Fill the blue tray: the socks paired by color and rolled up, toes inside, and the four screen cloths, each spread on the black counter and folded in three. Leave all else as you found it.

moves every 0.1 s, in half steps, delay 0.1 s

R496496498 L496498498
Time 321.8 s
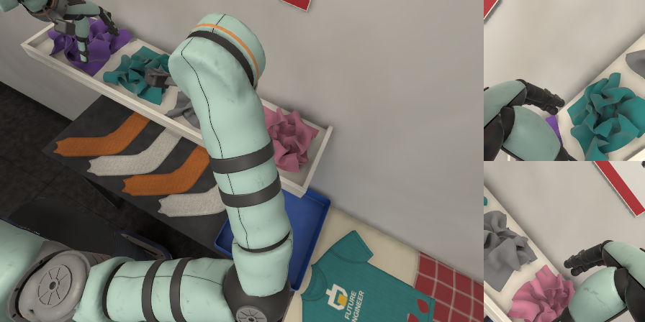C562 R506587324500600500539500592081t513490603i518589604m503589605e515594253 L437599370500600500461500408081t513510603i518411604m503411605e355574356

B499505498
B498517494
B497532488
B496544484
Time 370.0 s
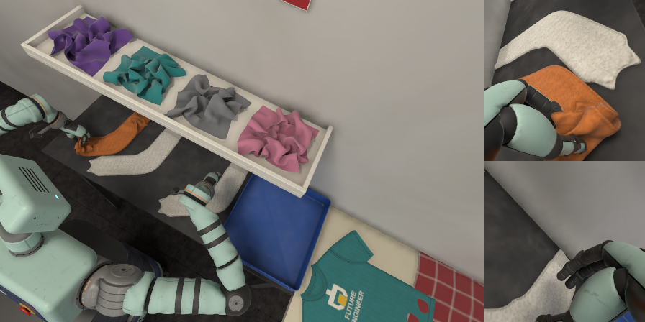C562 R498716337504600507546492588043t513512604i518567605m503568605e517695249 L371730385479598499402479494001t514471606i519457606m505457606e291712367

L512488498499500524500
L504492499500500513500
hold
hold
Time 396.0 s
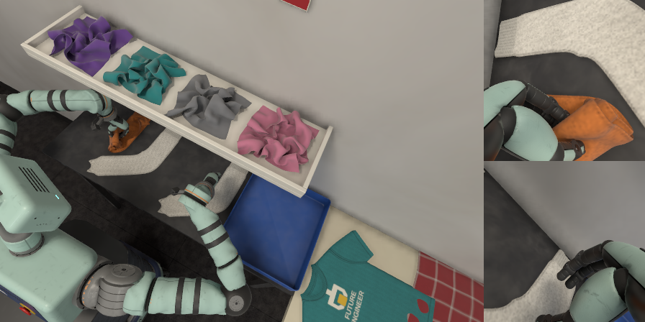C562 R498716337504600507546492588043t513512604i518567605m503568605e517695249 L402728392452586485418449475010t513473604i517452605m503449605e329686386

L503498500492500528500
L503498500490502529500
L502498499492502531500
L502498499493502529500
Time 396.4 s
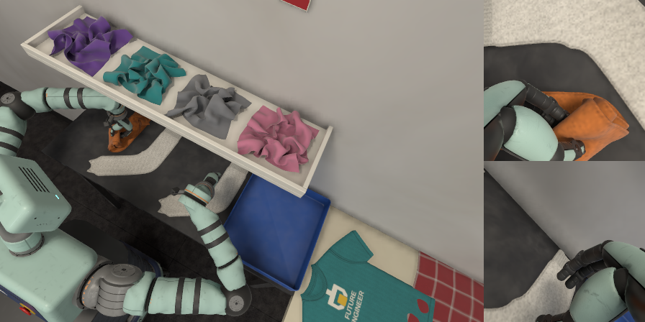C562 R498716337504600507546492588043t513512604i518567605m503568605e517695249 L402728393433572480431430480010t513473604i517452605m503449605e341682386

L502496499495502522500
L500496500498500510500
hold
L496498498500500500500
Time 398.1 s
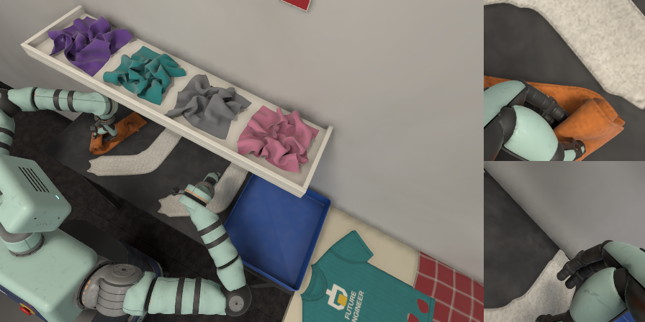C562 R498716337504600508546492588043t513512604i518567605m503568605e517695248 L384730389423562484440421487010t513473604i517452605m503449605e330679385

L462500492500504500500
L462502492500504500500
L462502492500504500500e468512496
L462502492498504501500
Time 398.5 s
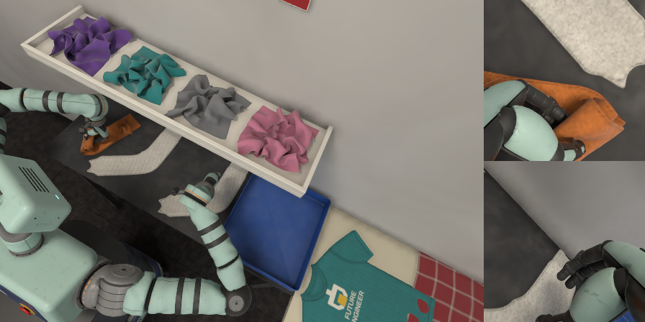C562 R498716337504600508546492588043t513512604i518567605m503568605e517695248 L377731388422562487439421489010t513474604i517452605m503449605e324679384

L464502494498504501500
L478498495
hold
hold
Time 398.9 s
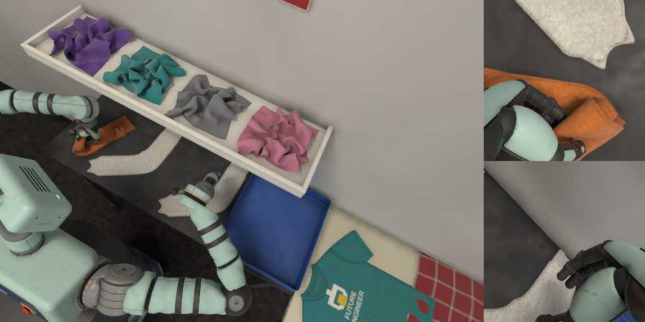C562 R498716337504600508546491588043t513512604i518567605m503568605e517695249 L370731386422562489439421491010t513474604i517452605m503449605e317680383

hold
hold
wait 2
L499498498
L504502502500492500500
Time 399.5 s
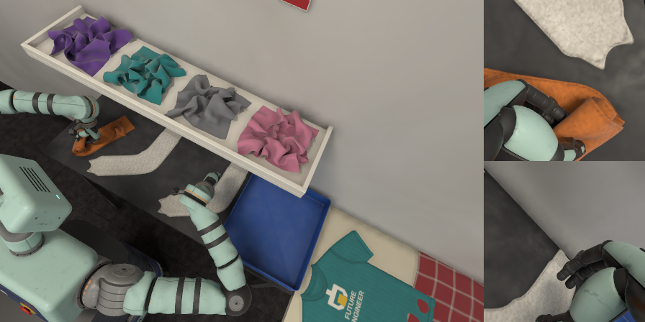C562 R498716337504600508546492588043t513512604i518567605m503568605e517695249 L370731386422561488439421491010t513473604i517452605m503449605e317680383

L511504504500486500500
L515506506500482500500
L515506506502482499500
L511502504503488497500t500497500i500501500
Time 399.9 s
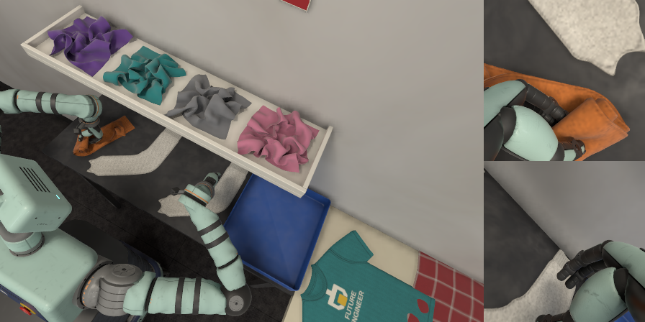C562 R498716337504600508546492588043t513512604i518567605m503568605e517695249 L372733387423561481441421486010t513473604i517452605m503450605e320680384

L505498503502494496500t500501500i500496500m500497500
L504496502500496494500t500506501i500490501m500492501
L505496503500496494500t500503500i500494500m500496500
L511494507504494492500t500508500i500491500m500493500
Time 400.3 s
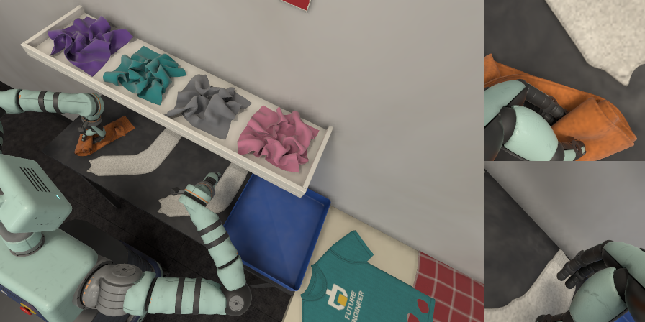C562 R498716337504600508546491588043t513512604i518567605m503568605e517695249 L375733388427564476439423481018t513476604i517446605m503445605e320681384

L515492508505492488500t500502500i500498500m500498500
L515490508505490488500t500505500i500495500m500495500
L512488508504490486500t500502500i500498500m500498500
L505482503509494479500t500505500i500495500m500494500
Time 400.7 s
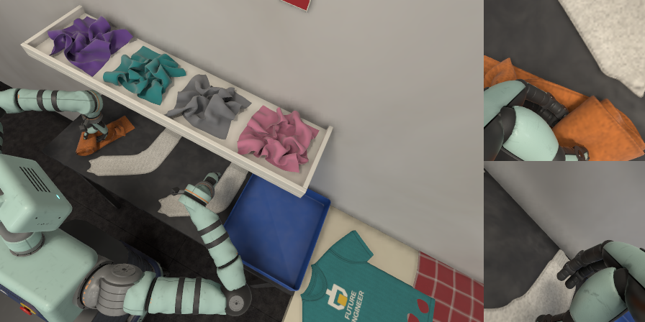C562 R498716337504600508546492588043t513512604i518567605m503568605e517695249 L378733390433569474435428475026t513480604i517441605m503442605e320681384

L495474497514496473500t500502500i500498500m500498500
L488470495514496470500t500506500i500494500m500494500
L488470495513494468500t500502500i500498500m500498500
L491472495513496468500t500507500i500493500m500493500
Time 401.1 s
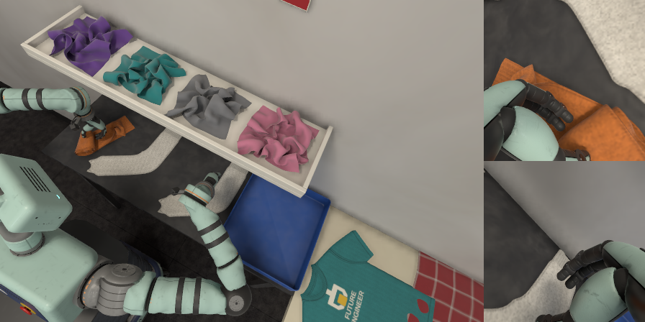C562 R498716337504600508546492588043t513512604i518567605m503568605e517695249 L378728390448583478424444467034t513484604i517437605m503437605e310680380

L491472495512496471500t500502500i500498500m500498500
L489472496512496471500t500507500i500493500m500493500
L488474495512496471500t500502500i500499500m500499500
L484484493512496471500t500507500i500494500m500494500
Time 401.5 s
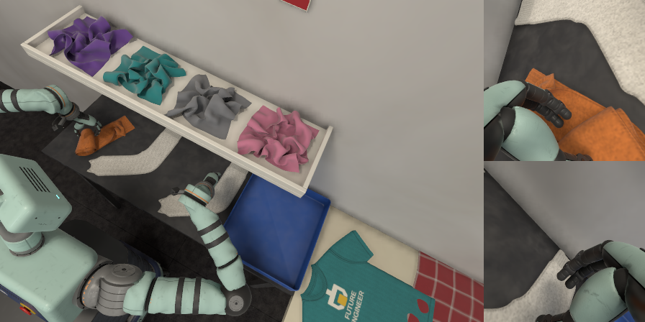C562 R498716337504600508546492588043t513512604i518567605m503568605e517695249 L377723390469594486415466459044t512489604i517432605m503432605e298678374

L482492491512496471500t500502500i500499500m500498500
L481496490512498471500t500506500i500494500m500494500
L481498490514498473500t500502500i500498500m500498500
L481498490514498473500t500506500i500494500m500494500
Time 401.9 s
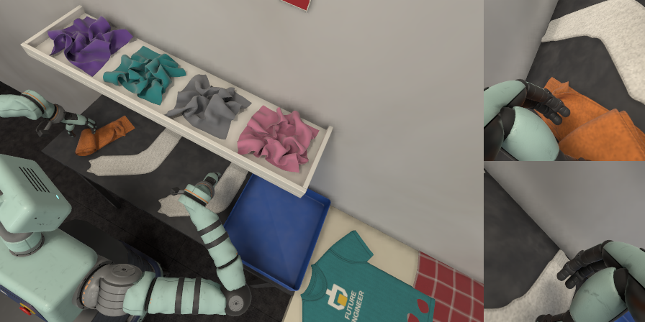C562 R498716337504600508546492588043t513512604i518567605m503568605e517695249 L374721389493600497411492455055t512494604i518427606m503426605e283672359

L483496489514498473500t500502500i500498500m500498500
L483498489512498471500t500506500i500495500m500495500
L484498490512498474500
L489498493507498484500
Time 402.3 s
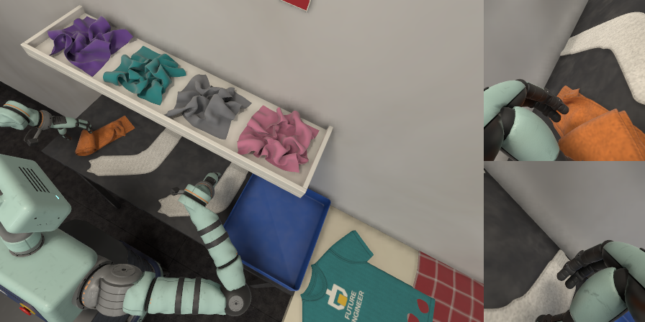C562 R498716337504600508546492588043t513512604i518567605m503568605e517695249 L371721387511599506412513454063t512498604i518423606m503423605e278665348

L496498498502500493500
L500498500
hold
L499498496500502500500t501498500i500501500m500501500
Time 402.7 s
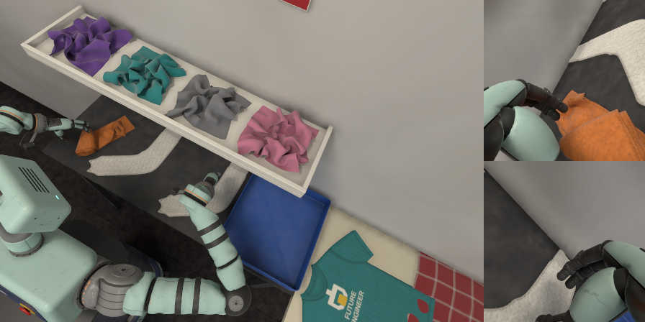C562 R498716337504600507546492588043t513512604i518567605m503568605e517695249 L370721387518598510414521454069t512502604i518420606m503420605e277662344

L496506493500514494500t501495501
L496514493504526489500t500497500m500502500
L493518495505530488500t500497500m500501500
L493520495506530485500t500496500i500502500m500501500
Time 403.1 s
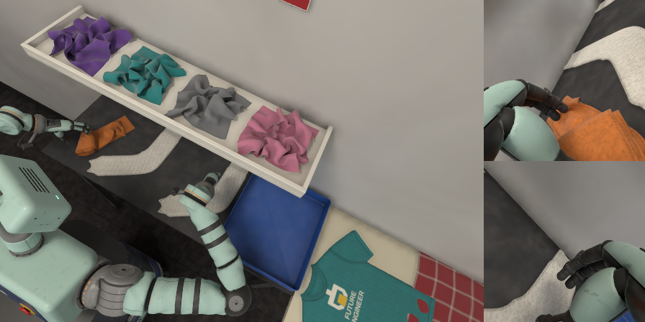C562 R498716337504600508546491588043t513512604i518567605m503568605e517695249 L370723386523597509410525463065t513499605i518421606m503421605e277662344

L497524497506520482500t500501500i500500499
L499530498506506482500t500496500i500502500m500502500
L494528500506500485500t500501500
L494522500505500488500t500497500i500502500m500501500
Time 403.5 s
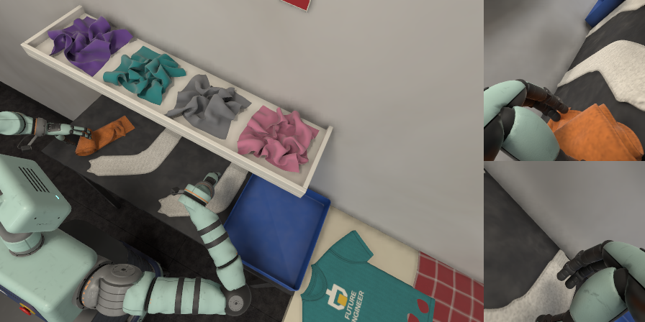C562 R498716337504600507546492588043t513512604i518567605m503568605e517695249 L370729385537593509410538477062t513497605i518422605m503422605e275667345

L494518500505500491500t500501500m500501500
L499518496502500493500t500497500i500503500m500504500
L506512495t500499500i500501500m500501500
L509506498500500503500t500494500i500504500m500502500
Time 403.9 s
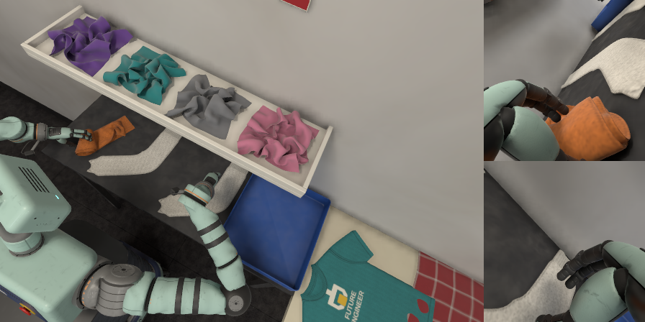C562 R498716337504600508546491588043t513512604i518567605m503568605e517695249 L370734386544589511414545478059t513496605i518425605m503424605e273675344

L507504499500500506500t500494500i500504500m500502500
L507504499
L504502499500500497500t500495500i500504500m500504500
L502498499500500494500t500497500i500504500m500504500
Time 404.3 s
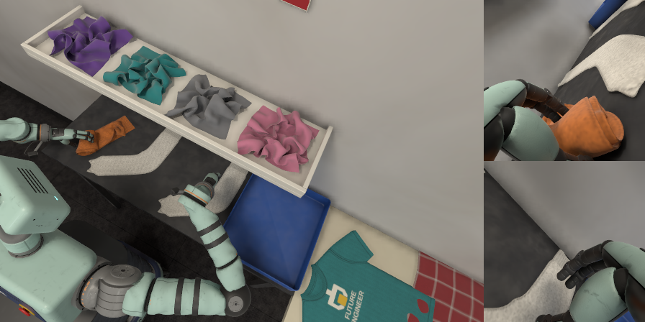C562 R498716337504600508546491588043t513512604i518567605m503568605e517696249 L371735386542590511413543478047t513488604i517429605m503427605e275674347

L499496496t500497500i500504500m500504500
Lt500498500i500504500m500504500
L498494494500500497500t500497500i500504500m500504500
Li500504500
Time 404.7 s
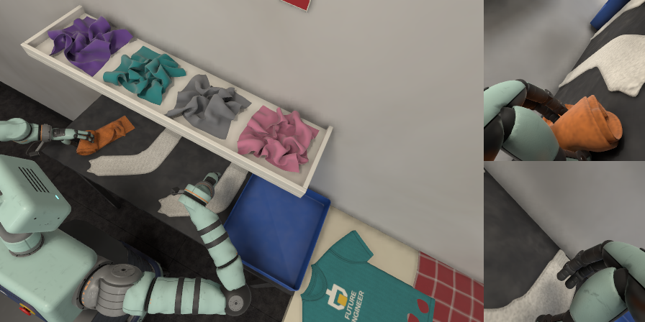C562 R498716337504600507546492588043t513512604i518567605m503568605e517695249 L372736386543589511413545478039t513484604i517433605m503431605e274676347

Lt500497500i500504500m500504500
Lt500497500
Lt500496499i500503499m500504499
Li500503499
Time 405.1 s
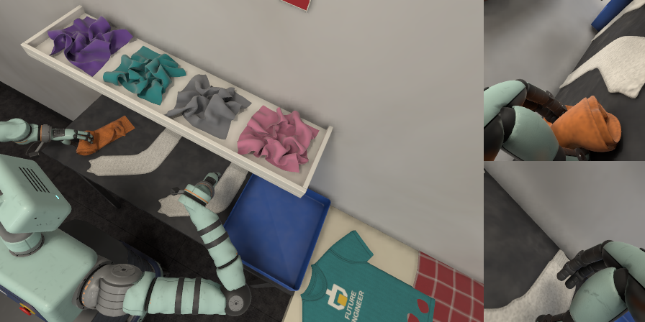C562 R498716337504600508546491588043t513512604i518567605m503568605e517695249 L372735386544589511414546478032t513481604i517438605m503435605e274676346

L499492496t500497500m500503500
Lt500498500i500502500m500502500
hold
Lt500498500m500502500
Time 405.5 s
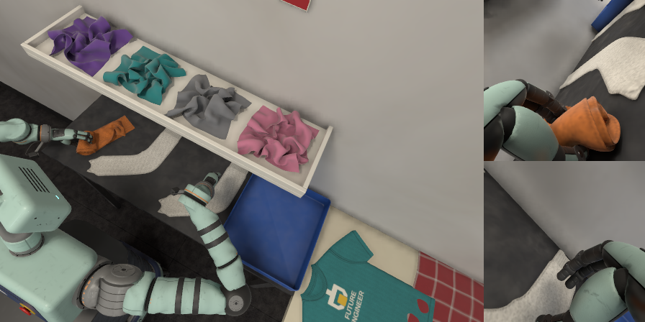C562 R498716337504600507546492588043t513512604i518567605m503568605e517695249 L372735386544589511414546478026t513478604i517441605m503438605e274676346

Lt500498500i500502500m500502500
Lt500497500m500502500
Li500502500m500502500
L497494497501500502500i500502500m500503500
L497494497499500508500t500498500i500502500
L497494497496500517500t500497500i500502500
L502494496494500518500i500502500m500502500
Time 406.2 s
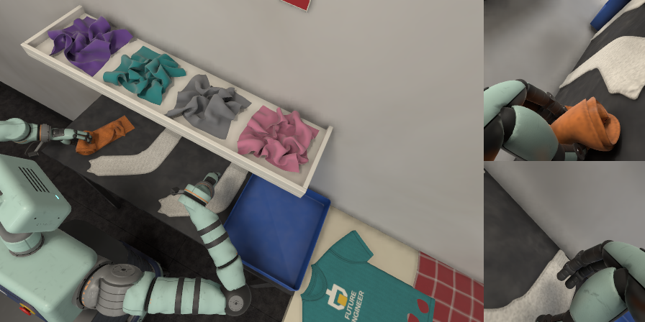C562 R498716337504600507546491588043t513512604i518567605m503568605e517695249 L371735386542590511413543478023t513476604i517442605m503440605e274674347

L505494496494500518500i500502500m500503499
L502494499495500519500t500497499i500503499
L500494500495500519500m500503499
L503490500494498521500
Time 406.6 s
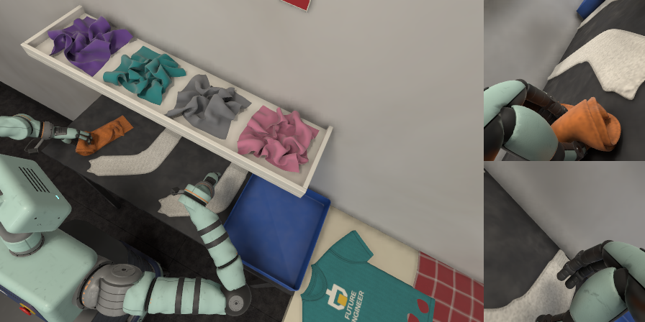C562 R498716337504600507546492588043t513512604i518567605m503568605e517695249 L371734385526596507407527477019t513474604i517444605m503442605e277670350

L506486500494496524500i500502500
L506486500493494526500
L506486500493494526500
L507484499495494525500
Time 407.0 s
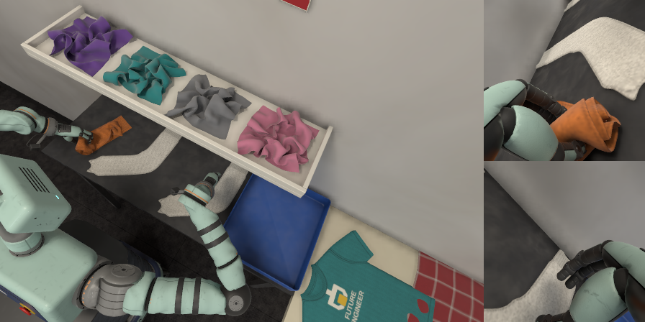C562 R498716337504600507546492588043t513512604i518567605m503568605e517695249 L372732386508600503404508473017t513474604i517445605m503443605e281670355

L507484499495494525500
L507488502492494528500t500498500
L508490504489494530500e547494547
L508492501489492533500
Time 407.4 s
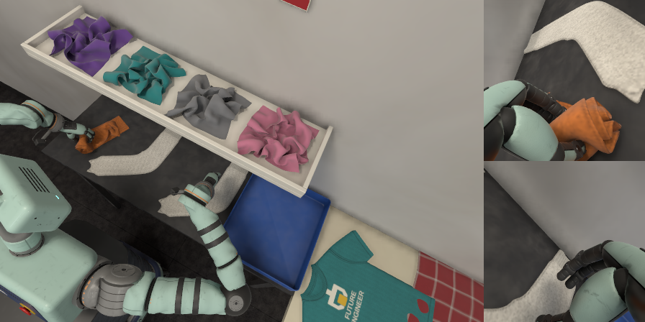C562 R498716337504600508546491588043t513512604i518567605m503568605e517695249 L373730386488599497406487469017t513474604i517446605m503443605e288669363

L508492501490492535500
L507492502490492535500t500497499m500502500
L507492502489492533500
L507494502489492533500
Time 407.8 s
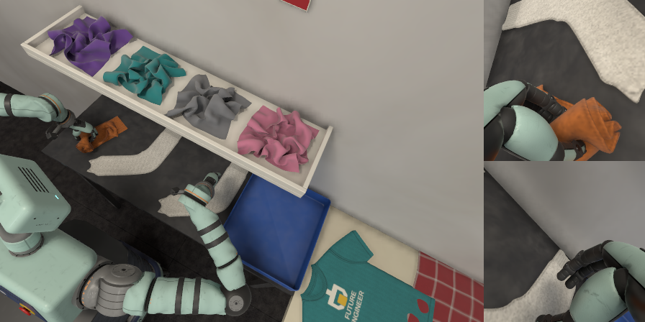C562 R498716337504600507546492588043t513512604i518567605m503568605e517695249 L374729387466593488413464466017t513474604i517446605m503443605e297668370

L507494502490492532500i500502500
L507496502489490530500
L508498504489490530500
L507500505488490529500
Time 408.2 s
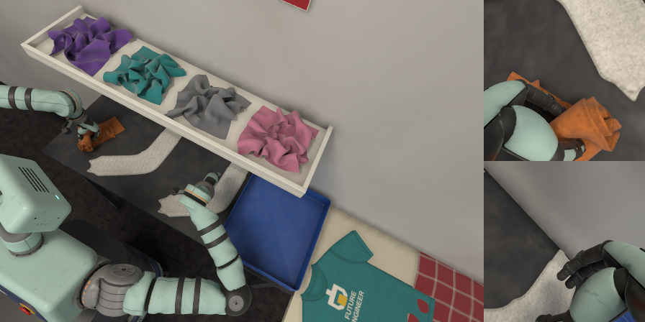C562 R498716337504600507546492588043t513512604i518567605m503568605e517695249 L375728387444579475429439464015t513473603i517446605m503444605e313665378

L507502505488490526500
L507504505488490526500
L508502504489492527500
L505502503489492527500
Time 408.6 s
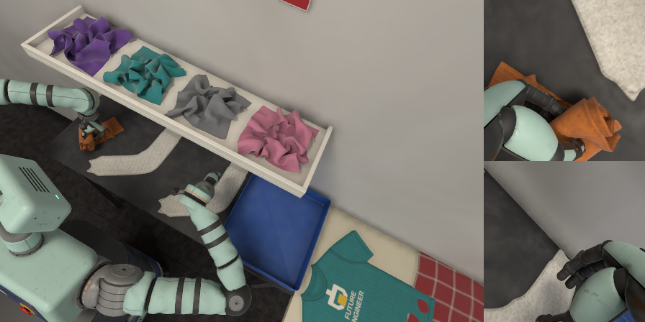C562 R498716337504600507546492588043t513512604i518567605m503568605e517695249 L376729388431563463447422467015t513473603i517446605m503444605e326664381

L505502503489490525500
L504500502493494516500
hold
L496498498
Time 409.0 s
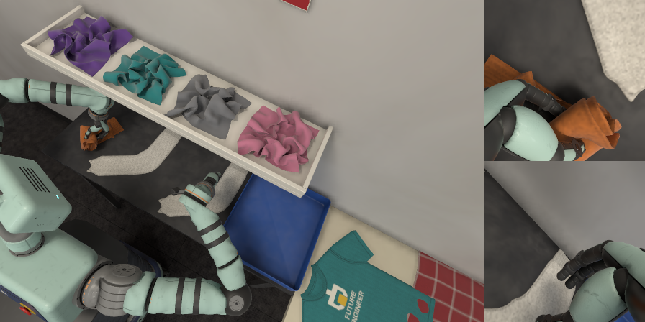C562 R498716337504600507546492588043t513512604i518567605m503568605e517695249 L378729389425549456461413470015t513473603i517446605m503444605e333664382

hold
hold
hold
L499500498
L499500498
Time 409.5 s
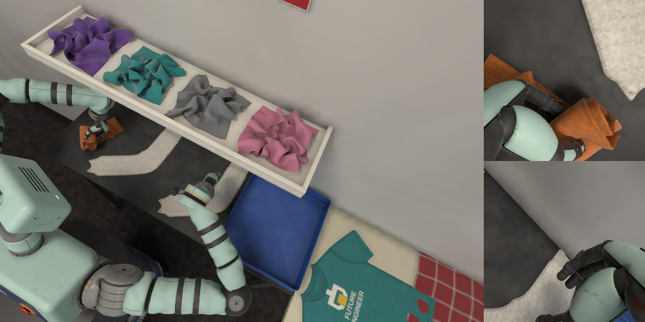C562 R498716337504600507546492588043t513512604i518567605m503568605e517695249 L377729389425549456461413470015t513473603i517446605m503444605e333664382

hold
L497498500
hold
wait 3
L495498507499488496500
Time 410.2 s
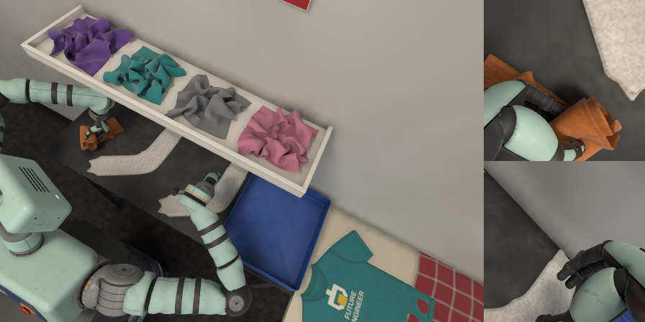C562 R498716337504600508546492588043t513512604i518567605m503568605e517695249 L377730389425549456461413470015t513473603i517446605m503444605e333664382

L492500515501476492500
L489500517502472490500
L489500517502472490500
L493502516502476490500
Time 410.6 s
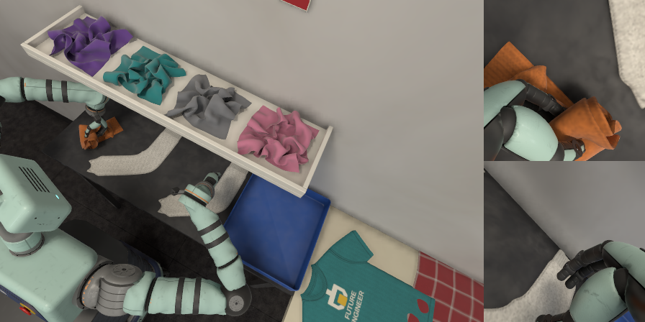C562 R498716337504600508546492588043t513512604i518567605m503568605e517695249 L376730392438554443462416462015t513473603i517446605m503444605e328665382

L497504515504478492500
L499504514503480495500
L500504513503482495500
L500500506502488496500
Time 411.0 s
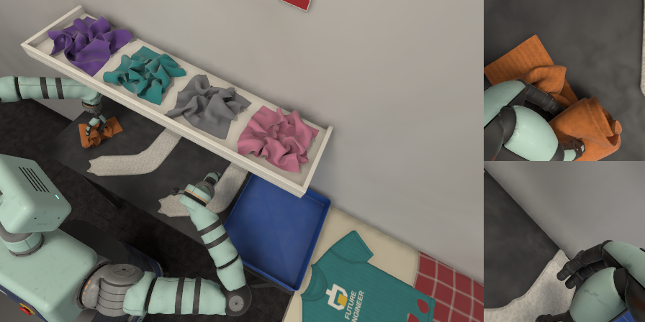C562 R498716337504600508546492588043t513512604i518567605m503568605e517695249 L377732396450558435464419454015t513473603i517446605m503444605e325667382

L500498500502496499500
L499498498
hold
hold
L500496500502500499500
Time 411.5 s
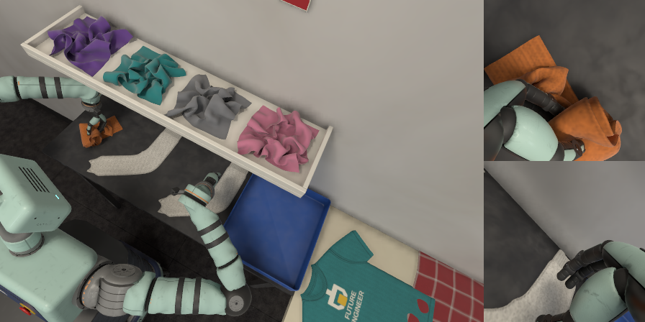C562 R498716337504600508546492588043t513512604i518567605m503568605e517695249 L377732396452559435465419453015t513473603i517446605m503444605e325667382

L501498502503502497500t500498500
L503498503503502497500t500501500i500499500m500499500
L505498503505502496500t500504501i500498500
L508496506508506494500t500510501i500493500m500494500
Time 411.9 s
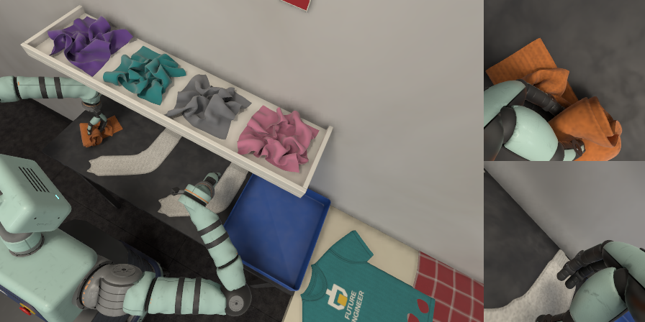C562 R498716337504600508546492588043t513512604i518567605m503568605e517695249 L377732397452560436463420452015t513473604i517446605m503444605e325667382

L511492509509508492500t500506501i500496500m500498500
L513492512511508491500t500509500i500493500m500494500
L512490511512508490500t500503500i500498500m500499500
L503480503517508486500t500506500i500494500m500494500
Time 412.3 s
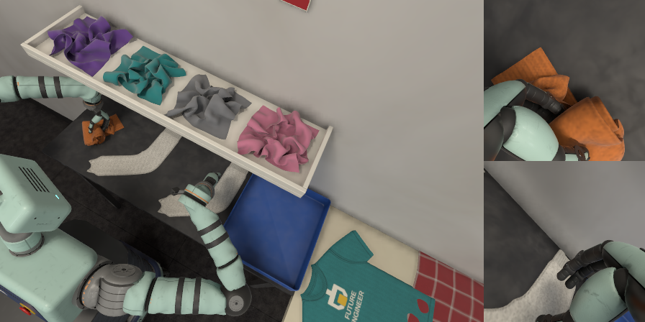C562 R498716337504600508546492588043t513512604i518567605m503568605e517695249 L380732400453568444456427449030t513482604i517439605m503439605e324667382

L495470497520508480500t500502500i500498500m500498500
L491466495522508476500t500507500i500493500m500493500
L489468493522506476500t500502500i500498500m500498500
L491468492523506478500t500507500i500493500m500493500
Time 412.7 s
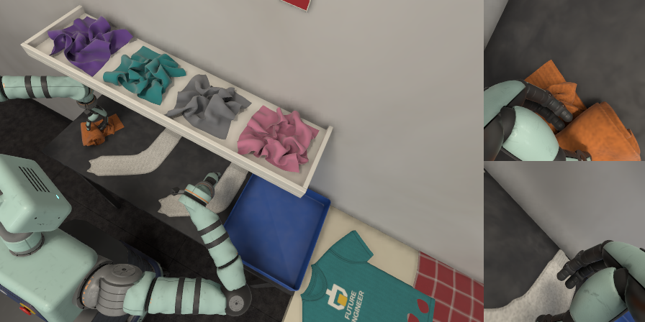C562 R498716337504600508546491588043t513512604i518567605m503568605e517695248 L380726400461582459442443441040t513487604i517434605m503434605e313665378

L492466494522506479500t500502500i500499500m500498500
L491466495520506478500t500507500i500493500m500493500
L489470493522506476500t500502500i500499500m500499500
L484482490522506476500t500507500i500493500m500494500
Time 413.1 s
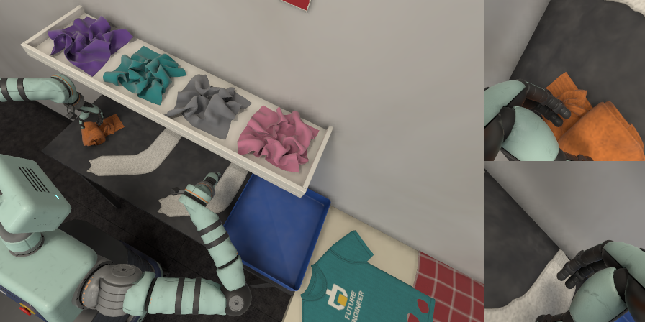C562 R498716337504600508546492588043t513512604i518567605m503568605e517695249 L379721399473592473433462437047t513491605i517431605m503430605e304664373

L480494485521506475500t500502500i500498500m500498500
L479500484522506474500t500507500i500493500m500493500
L478500487522506474500t500502500i500498500m500498500
L478500487522506474500t500507500i500493500m500493500
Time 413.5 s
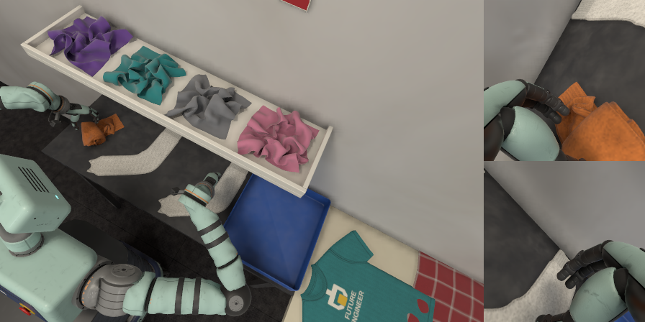C562 R498716337504600508546492588043t513512604i518567605m503568605e517695249 L376719398490599491425487435057t513495605i518425605m503426605e291666365

L480498485521504475500t500507500i500494500m500494500
L488498489511504485500t500506500
L496498495503502495500
hold
